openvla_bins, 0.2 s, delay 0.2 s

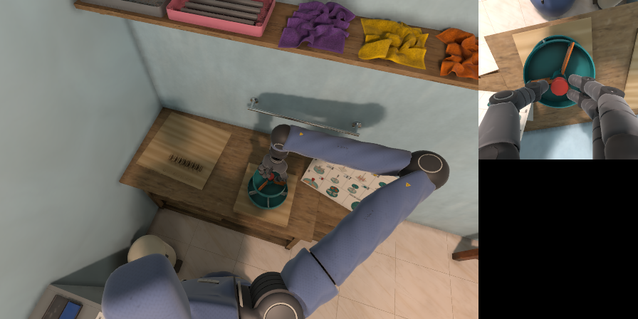R 157 79 1208, -1 47 88, -85 -47 25, 35, tips 0 -29 176, 15 28 178, -15 28 178. Base. Camera 1371, 0 -48 -88

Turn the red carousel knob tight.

128 127 129 128 92 64 59 128 128 128 128 128 128 128 128 128 128 128 128
